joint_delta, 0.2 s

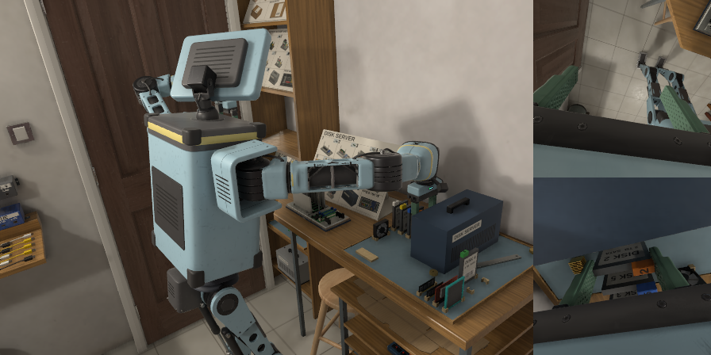R joints 98 41 -102 61 -85 77 -66, 576 -378 102, 0 -1 -100, -100 8 0, 69. L joints 13 118 11 119 121 -88 31, 312 410 348, 0 0 -100, 0 -100 0, 110. Torso joints 507. Base. Camera -476 -1079 791, 50 78 -39, 81 -57 -12

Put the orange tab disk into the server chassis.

R512504503507502514502490 B500500500
